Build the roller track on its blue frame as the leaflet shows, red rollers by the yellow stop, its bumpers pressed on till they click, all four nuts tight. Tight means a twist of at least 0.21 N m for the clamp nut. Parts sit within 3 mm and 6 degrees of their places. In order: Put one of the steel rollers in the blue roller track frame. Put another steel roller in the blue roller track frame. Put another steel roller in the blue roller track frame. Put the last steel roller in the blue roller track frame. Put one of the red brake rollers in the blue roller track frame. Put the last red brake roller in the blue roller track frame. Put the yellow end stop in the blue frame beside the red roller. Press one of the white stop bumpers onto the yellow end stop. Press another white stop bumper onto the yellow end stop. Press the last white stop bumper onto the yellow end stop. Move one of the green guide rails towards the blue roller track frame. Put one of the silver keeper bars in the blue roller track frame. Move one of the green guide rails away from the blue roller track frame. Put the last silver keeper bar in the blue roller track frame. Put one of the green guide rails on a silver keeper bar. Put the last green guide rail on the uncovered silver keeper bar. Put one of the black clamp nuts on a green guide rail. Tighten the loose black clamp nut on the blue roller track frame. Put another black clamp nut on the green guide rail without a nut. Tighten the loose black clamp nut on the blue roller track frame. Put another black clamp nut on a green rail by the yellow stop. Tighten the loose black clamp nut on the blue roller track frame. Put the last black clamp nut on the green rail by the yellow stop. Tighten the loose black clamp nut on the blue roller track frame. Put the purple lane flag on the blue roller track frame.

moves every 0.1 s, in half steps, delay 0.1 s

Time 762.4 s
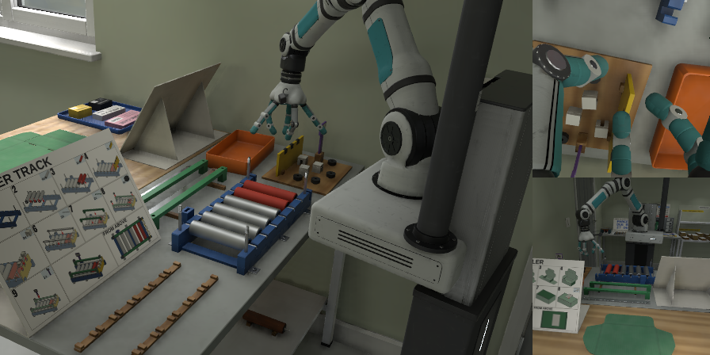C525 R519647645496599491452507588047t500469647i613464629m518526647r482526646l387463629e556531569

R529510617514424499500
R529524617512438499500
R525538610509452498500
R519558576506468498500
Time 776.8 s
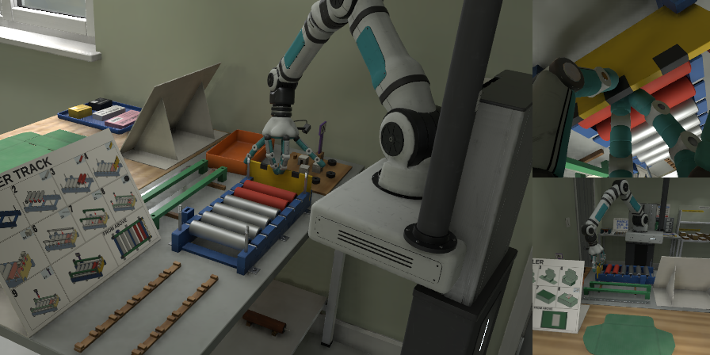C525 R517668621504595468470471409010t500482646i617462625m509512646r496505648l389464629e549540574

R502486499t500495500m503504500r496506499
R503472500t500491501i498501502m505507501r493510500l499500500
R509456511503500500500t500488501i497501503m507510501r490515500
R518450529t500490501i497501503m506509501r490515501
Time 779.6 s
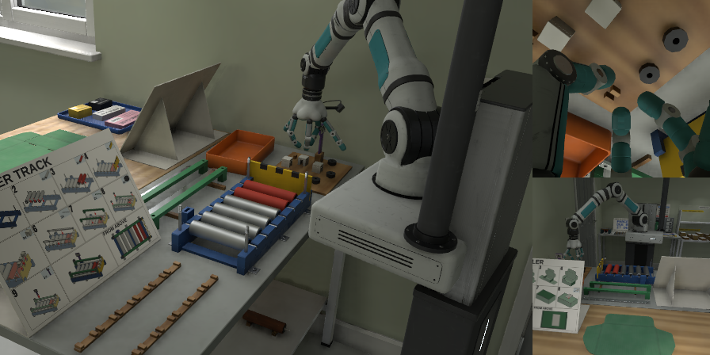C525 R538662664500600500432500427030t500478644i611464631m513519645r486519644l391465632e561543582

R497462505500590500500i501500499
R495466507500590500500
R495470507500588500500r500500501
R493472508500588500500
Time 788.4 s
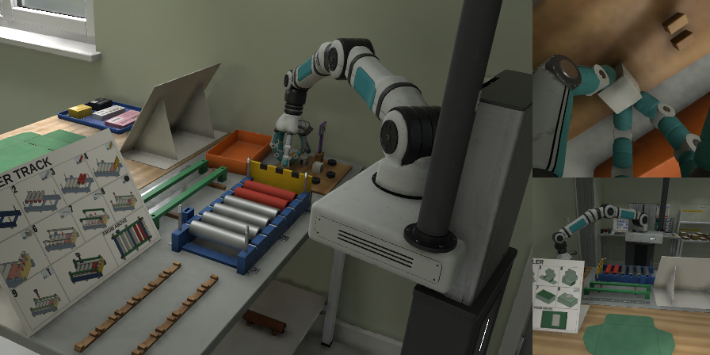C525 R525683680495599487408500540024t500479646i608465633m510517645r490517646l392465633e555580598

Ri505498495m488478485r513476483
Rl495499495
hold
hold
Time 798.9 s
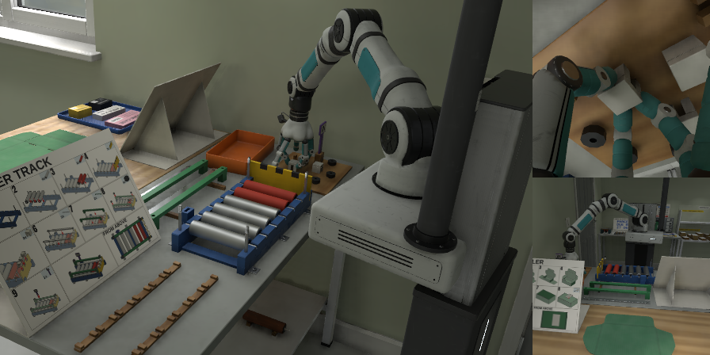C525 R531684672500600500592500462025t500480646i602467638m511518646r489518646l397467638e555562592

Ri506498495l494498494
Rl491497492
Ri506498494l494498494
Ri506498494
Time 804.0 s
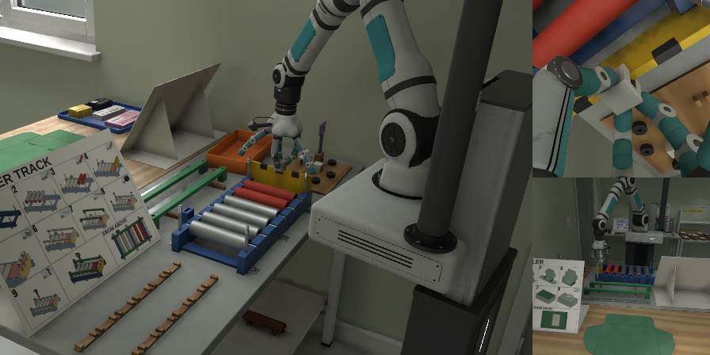C525 R517663622499600500543500590025t500481646i609465631m511518646r489518646l391464631e553527561

R502514499
R502516499
R502516499
R502512499
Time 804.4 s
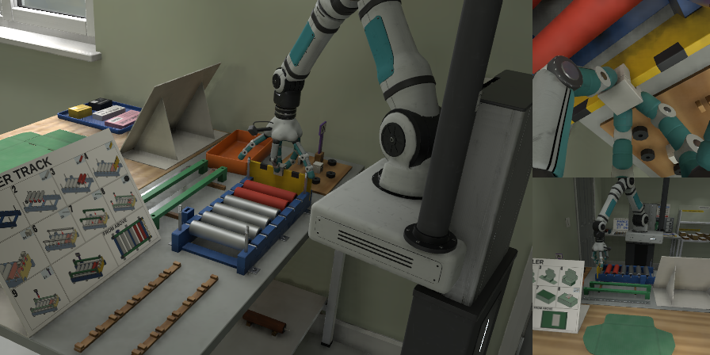C525 R517666622499600500543501590025t500481646i609465631m511518646r489518645l391464631e552528563

R502508499
R502506499
R502502499
R502496499
R502494499
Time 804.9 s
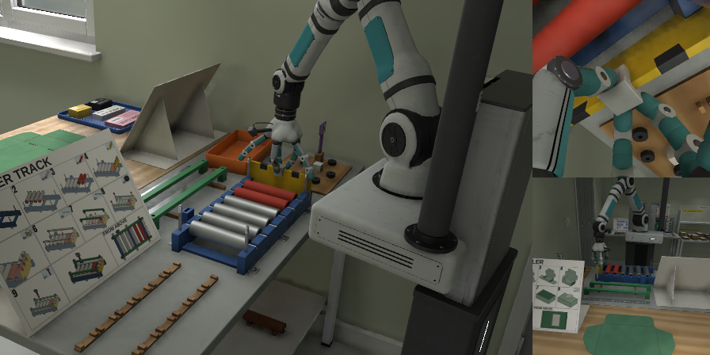C525 R517667622499600500543500590025t500481646i609465631m510518645r489518645l391464631e552529563

R502492499
R502492499
hold
hold
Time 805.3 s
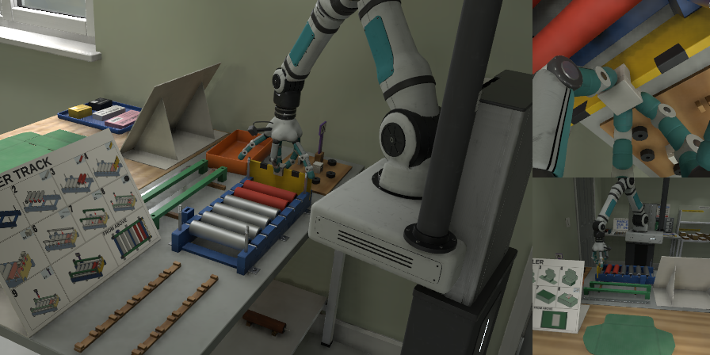C525 R517666622499600500543500590025t500481646i609465631m510518645r489518645l391464631e552528563

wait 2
R502500499t500516491i501499499m493487493r507488493l499500499
R502502499t500499500i501500500m500499500r500499500l499500500
R502502499i500501500m500501500r500501500l499500500
Ri499500500m500501500r500501500l501500500
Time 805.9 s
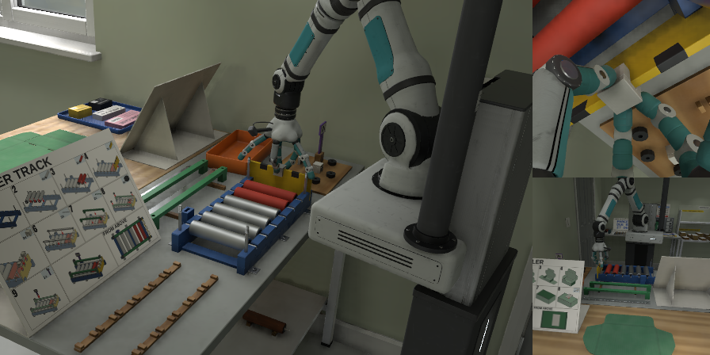C525 R517666622499600500543500590027t500478646i610464630m511518646r489518646l390464630e552528563

Rt500501499m500501499r500501499l501500500
R502498499t500500499m501500499r499500499
R502486499t500495499m503503499r497503499
R503470500501498502500t500492500i504499498m506505500r494505500l498499499
R508452507501486502500i502500500m505504501r495504501l499500501
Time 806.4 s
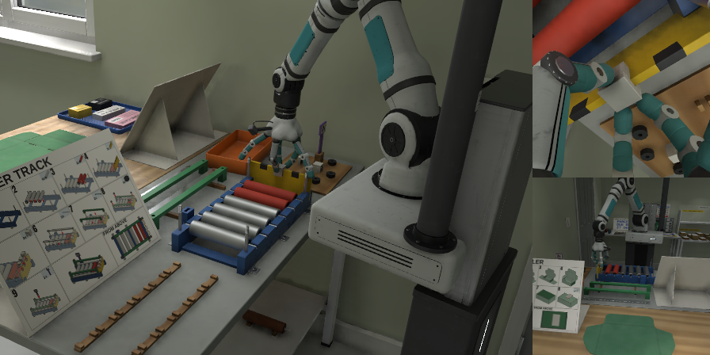C525 R517665623499600500543500591033t500475646i607465632m513521645r487521645l392465631e552528562

R515442519500472500500i504499498l497499498
R529448543502448499500t500499501l498499499
R544464562502426499500
R545480564499416498500
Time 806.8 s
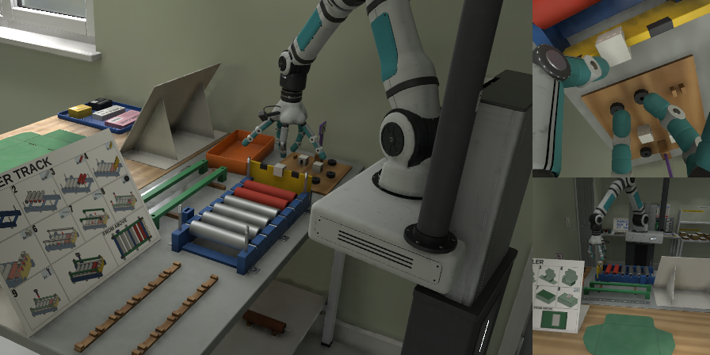C525 R522654629499600501515499599044t500470646i612464630m517524646r483524646l388463630e556524559

R541490555499412498500
R533496545500410500500
R531496539503410500500
R528498536502410499500
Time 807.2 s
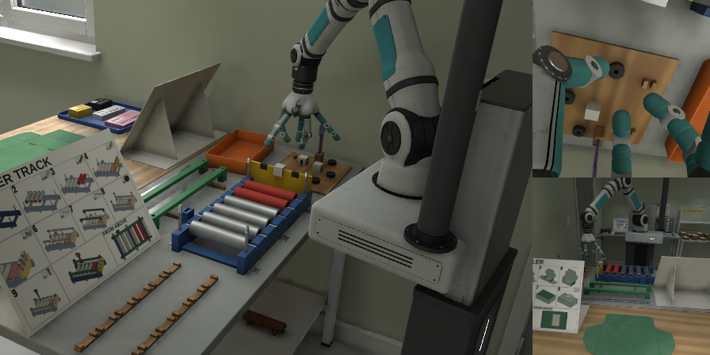C525 R529652641499600499451500587044t500470647i612464629m517524646r483524646l388463629e559527565

R526498536502410499500
R526498536500410500500
R527500535500410500500
R526500536502410499500
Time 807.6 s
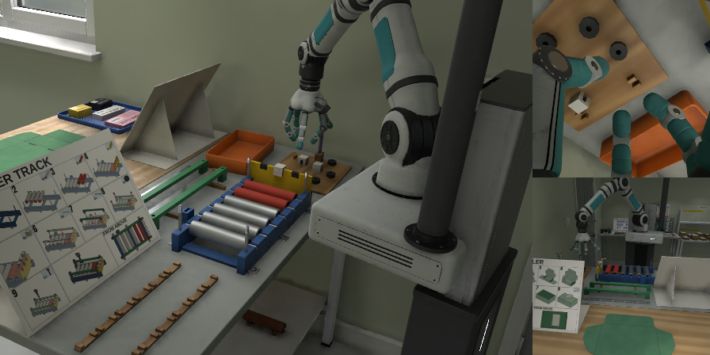C525 R535652649499600499408500538043t500470647i612464629m517524646r483524646l388463629e561530570

R524502534502410499500
R526502536500410500500
R531506539501410502500
R533510545501412502500
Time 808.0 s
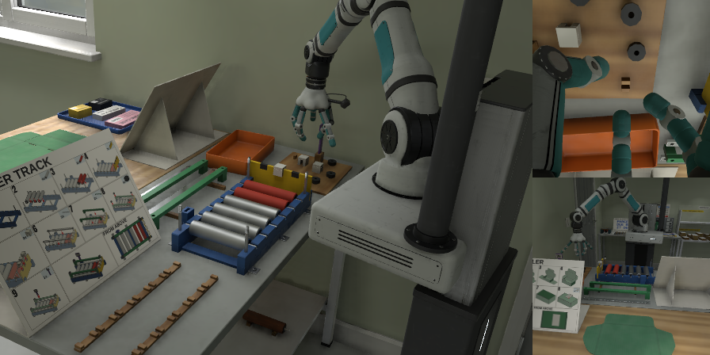C525 R540653657500600499404500472043t500470647i612464629m517524646r483524646l388463629e562534575

R536520548502412499500
R539544553502412499500
R537568550500418500500
R525584531501444502500
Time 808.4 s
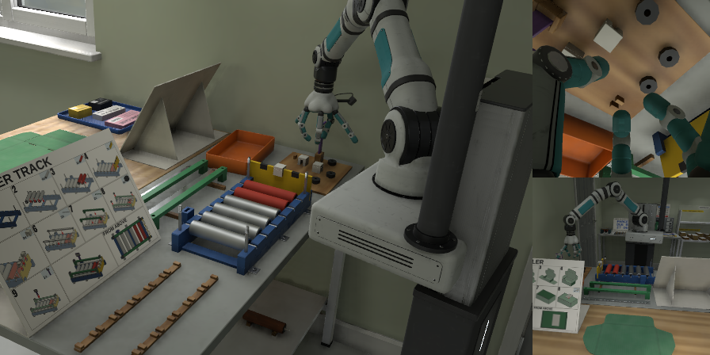C525 R548661669500600499441499420043t500470647i612464629m517524646r483524646l388463629e565542582

R509586511503474500500
R502564499503492500500
R500538497
R500516497
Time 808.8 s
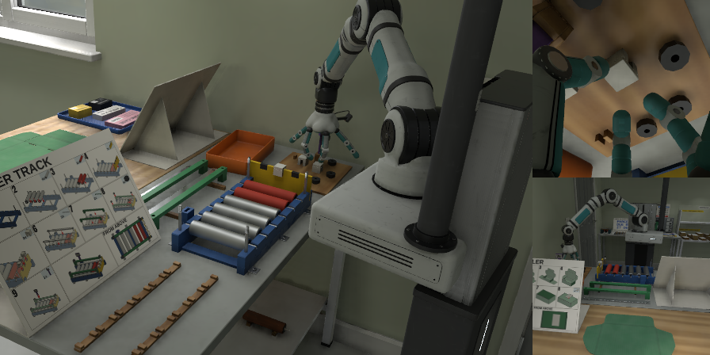C525 R550676672500600499457499410043t500470647i612464629m517524646r483524646l388463629e565554590

hold
hold
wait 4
R500496497
hold
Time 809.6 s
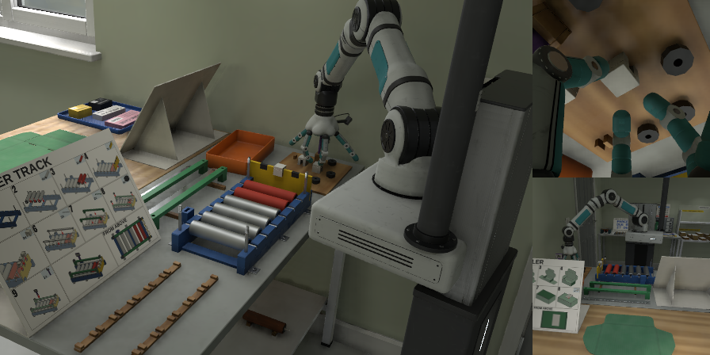C525 R550678672500600500457500410043t500470647i612464629m517524646r483524646l388463629e565555591

hold
hold
R500510497
R500522497
R500526497
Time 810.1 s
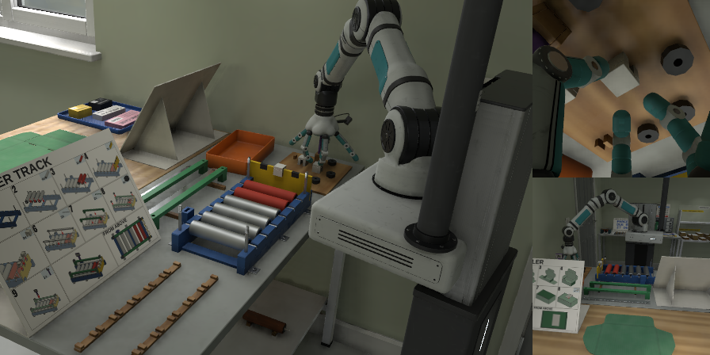C525 R550679672500600500457500410043t500470647i612464629m517524646r483524646l388463629e565555591

R500522497502502499500
R500514497
R500504497500500500500
hold
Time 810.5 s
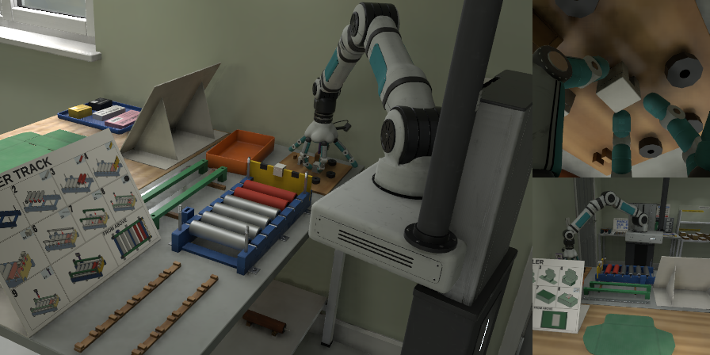C525 R550684671500600500456500410043t500470647i612464629m517524646r483524646l388463629e564558593

hold
Rt500502500m500499501r500499501
Rt500506500m498496501r502497501
Rm498496500r502496500
Rt500506500m497495500r503495500
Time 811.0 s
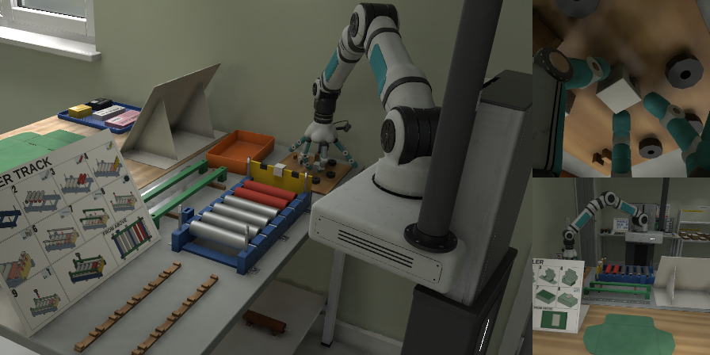C525 R550684671500600500456500410041t500472647i612464629m517524647r483524647l388463629e565558593

Rt500506500m496495500r503495500
Rt500506500m497495500r503496500
Rt500501499m498497499r504495499
Rt500512493i498500502m493490494r507491494l501501501
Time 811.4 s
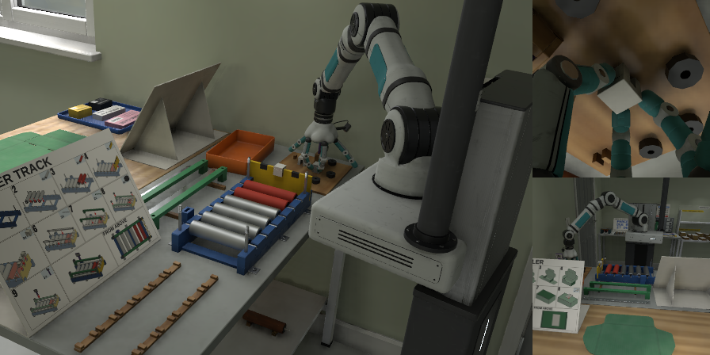C525 R550684671500600500456500410031t500478647i612464629m514519648r486519647l388463629e564558593

Rt500524485i495502505m487482487r513483488l504502504
Rt500533477i494502505m483477482r516477482l506502505
Rt500531478i494502505m486478483r513477483l506502505
Ri494502505m488476484r510478486l506502505
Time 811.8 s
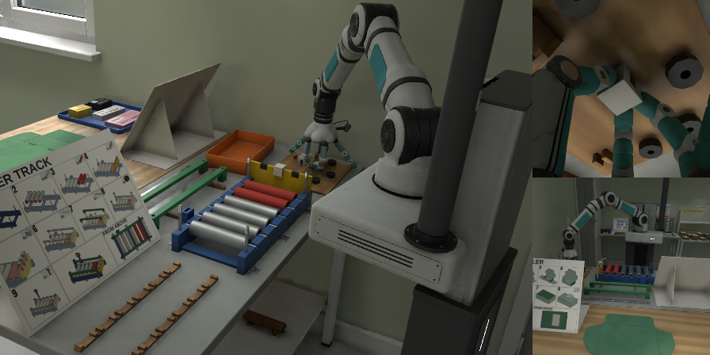C525 R550684671500600500456500410024t500480646i609465633m510518646r491517645l391464632e564558593

Ri494502505m489476484l506502505
Ri494502504r509477485l506502505
Ri495502504m490475484l506502504
Ri506498495r508476485l494498495
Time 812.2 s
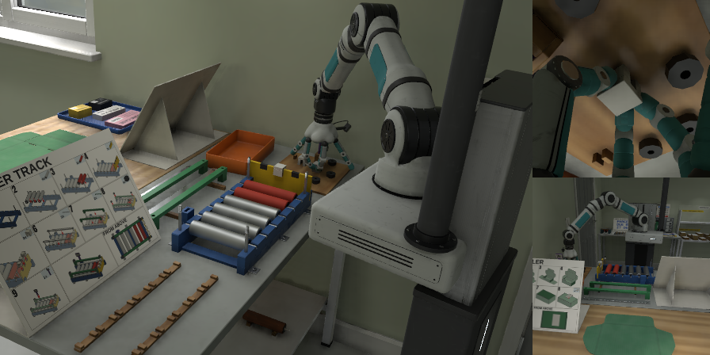C525 R550684671500600500456500410024t500480646i603467638m509518645r491517645l396466637e565558593

Ri506498495l494498495
Ri506498495
Ri506498495l494498494
Rl494498494
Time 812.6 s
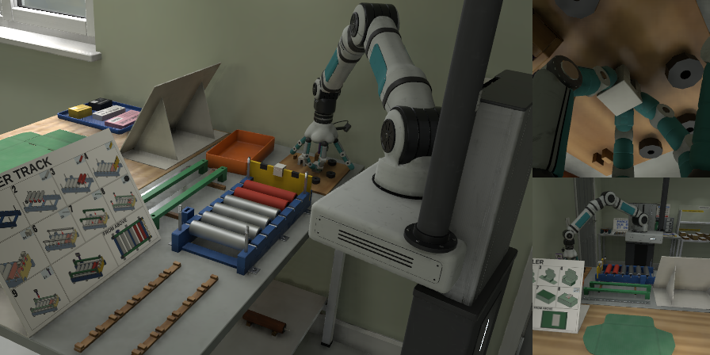C525 R550684671500600500456500410023t500480646i603467637m509517645r491517645l395466636e565558593

Ri506498495
Ri506498494
hold
hold
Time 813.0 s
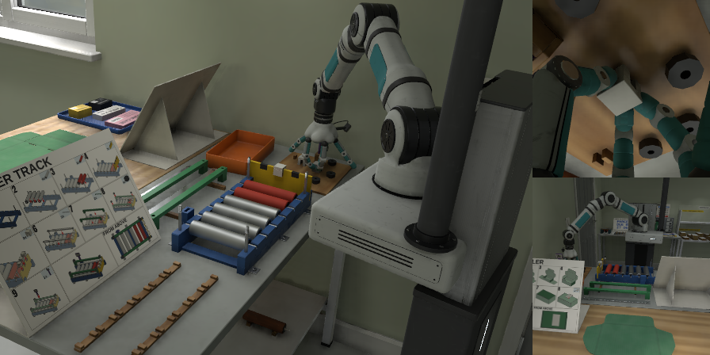C525 R550684671500600500456500410023t500480646i610465632m509517645r491517645l388464629e565558593

hold
R500484497
R500470497
R499450496
R495434494
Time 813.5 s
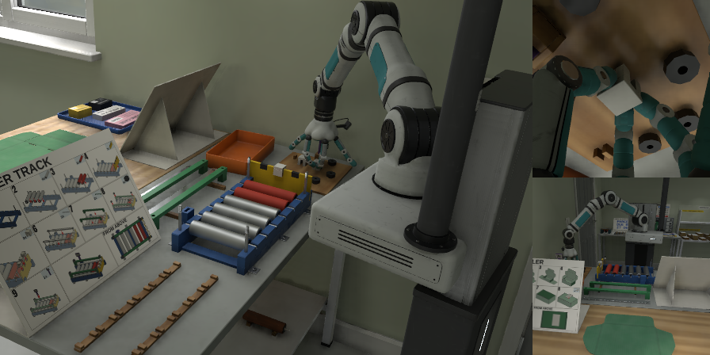C525 R550681671500600500456500410023t500480646i609465633m509517645r491517645l388464629e565556592

R484416482
R470408468
R452416452
R438436437500498500500
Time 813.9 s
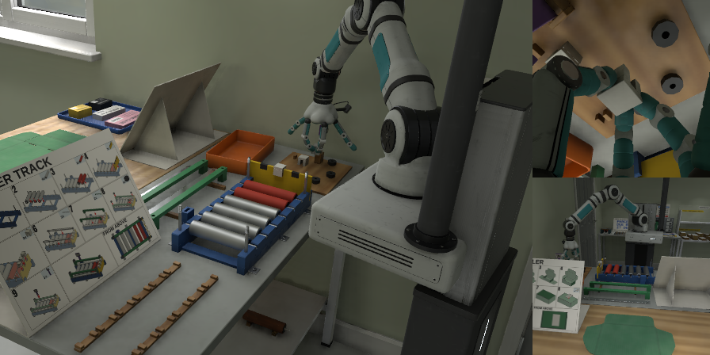C525 R546665668500600500456500410023t500480646i609465633m509517645r491517645l388464629e564545585

R429458426
R424474423
R422488421
R422494421
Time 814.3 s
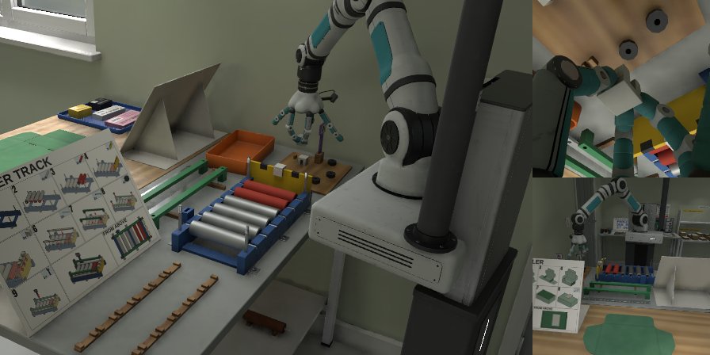C525 R532655653500600501457501410023t500480646i609465633m509517645r491517645l388464629e559534573

R422496421498498501500
R424500423
R430508428
R439514436
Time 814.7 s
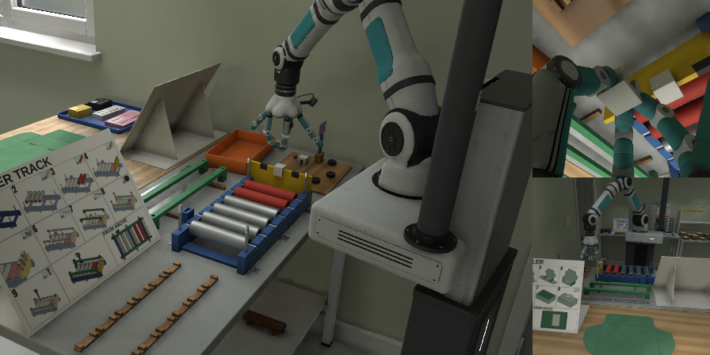C525 R515655636500600500458500409023t500480646i609465633m509517645r491517645l388464629e553529565

R459520458
R481522479
R497514492
hold
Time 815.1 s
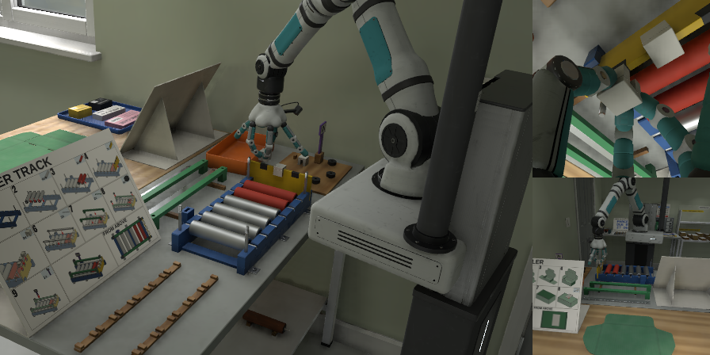C525 R506659627500600500458500409023t500480646i609465633m509517645r491517645l388464629e548529562

hold
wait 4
R501500502
hold
R503498500
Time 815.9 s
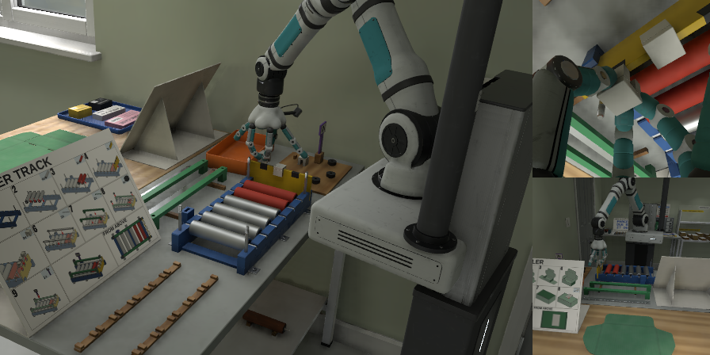C525 R506659627500600500458500409023t500480646i609465633m509517645r491517645l388464629e548530562

hold
hold
R503504500
R503508500500498497500
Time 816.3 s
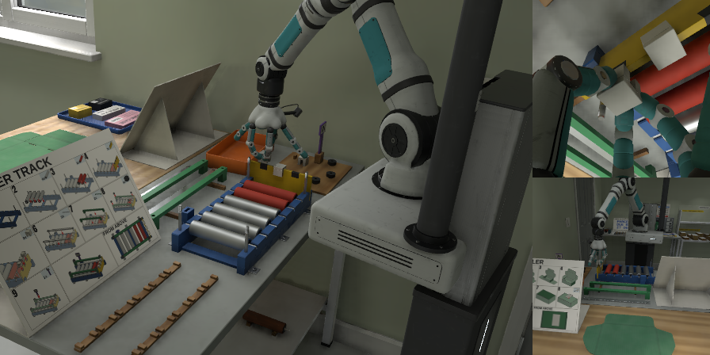C525 R506660627500600500458500409023t500480646i609465633m509517645r491517645l388464629e548530562

R503510500
R502510499
R502508499
R502508499
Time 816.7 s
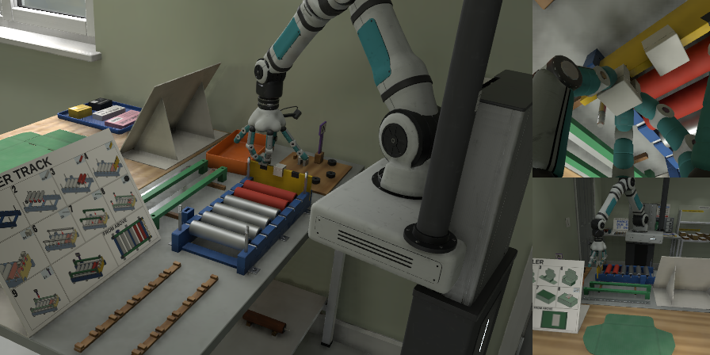C525 R506662627501600500459500409023t500480646i609465633m509517645r491517645l388464629e547531564

hold
hold
hold
hold
hold
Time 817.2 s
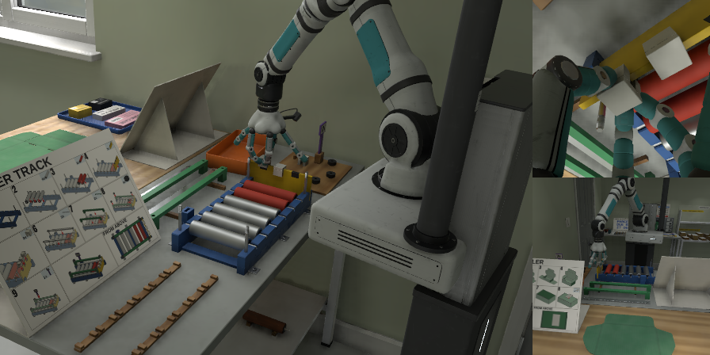C525 R506663627501600500459500409023t500480646i609465633m509517645r491517645l388464629e547532564

R502504499
R502510499
R502514499501500502500
R502516499
R503516498
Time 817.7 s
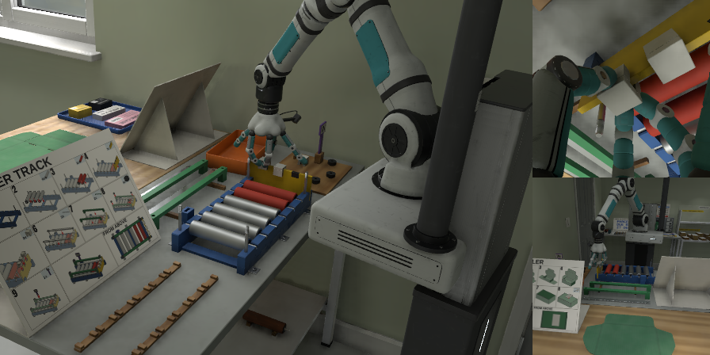C525 R506665627501600500459501409023t500480646i609465633m509517645r491517645l388464629e546532565

R502512499
R502508499
R503506498500502500500
R503502498
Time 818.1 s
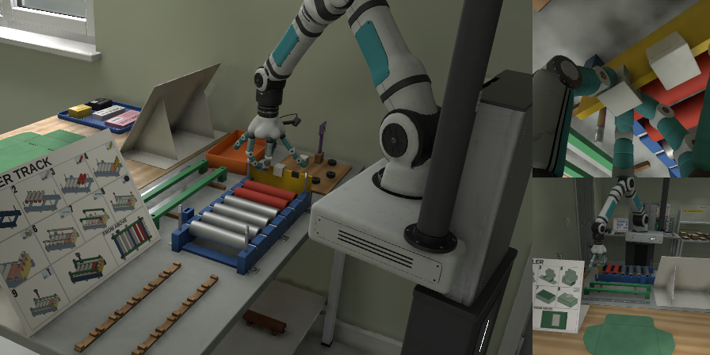C525 R506667627501600501459501409023t500480646i609465633m509517645r491517645l388464629e546533566

R503496498500500500500
R503494498
R502492499
R502492499
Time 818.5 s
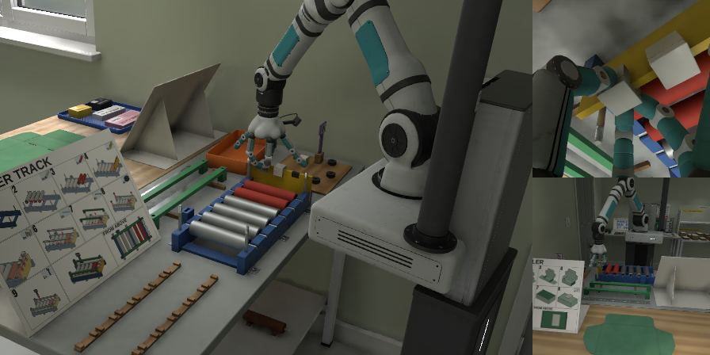C525 R506667627501600501458501409023t500480646i609465633m509517645r491517645l388464629e546533565

hold
hold
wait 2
R502502499t500516491i503499497m494487493r505488494
R502504499t500501500i501500500m500499500r500499500
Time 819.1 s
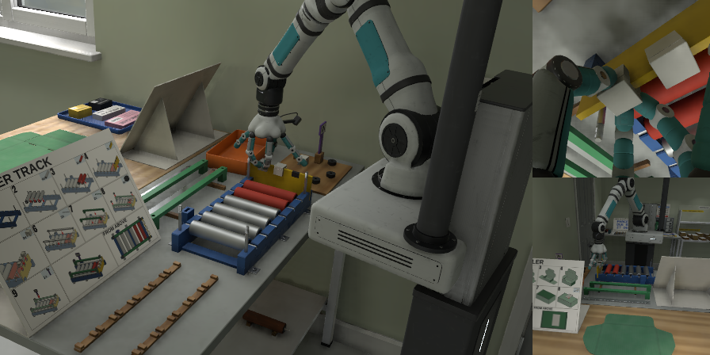C525 R506666627501600501458501409023t500480646i609465633m509517645r491517645l388464629e546532565

Rt500499500m500501500r500501500
R502500499m501501500r499501500
Rt500500499i499500500
R502498499t500500499i498500502m501500499r499500499
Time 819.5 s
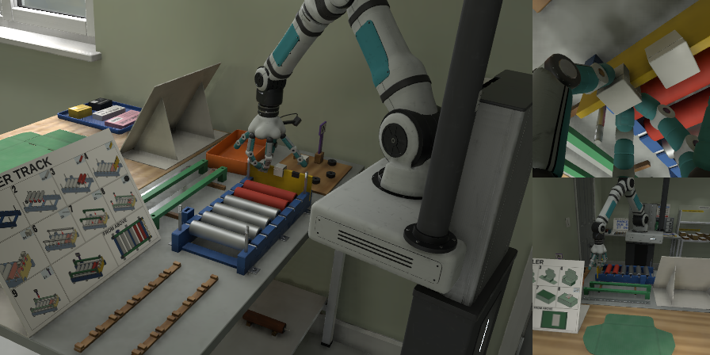C525 R506667627501600501458501409028t500477647i609465633m510519646r491519646l388464629e546533565

R502486499t500496500m504504500r496503500
R502470499t500491499i502499499m508507500r491507500
R501448502t500487500i504499497m510509501r490510501l499500500
R507436509500504500500t500488500i504499496m509510501r490510501
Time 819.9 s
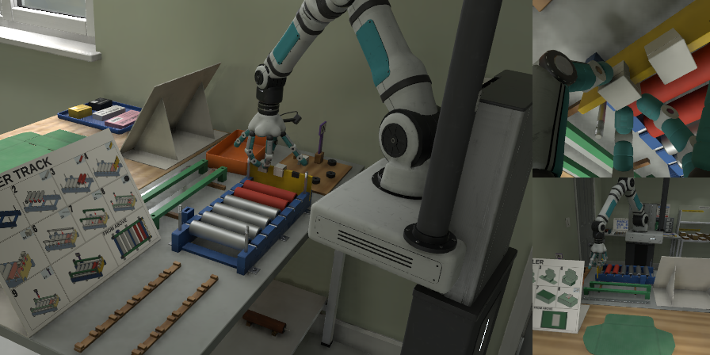C525 R506664627501600501458501409035t500474646i608465634m513522646r487521645l388464629e547532564

R527452547500516500500t500489501m508509501r492510501
R547476588498532501500r495506501
R558494612498554501500
R559498614500570500500
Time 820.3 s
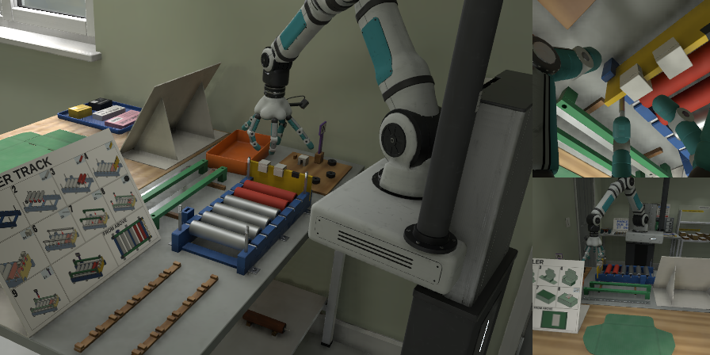C525 R511654637500600501447501415064t500459647i612464630m523532647r477533646l387463629e551531565

R555498605500582500500i501500499
R550500596500586500500
R549508591502588499500
R549518591502588499500
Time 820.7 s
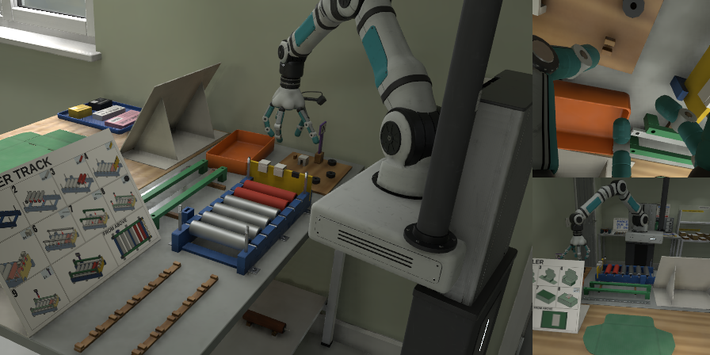C525 R522655660500600499409500458067t500458647i612464629m524534647r476534647l387463629e554541578

R547536592503582500500
R545556589503574500500
R535574567500556500500r499500500
R523578538500536500500
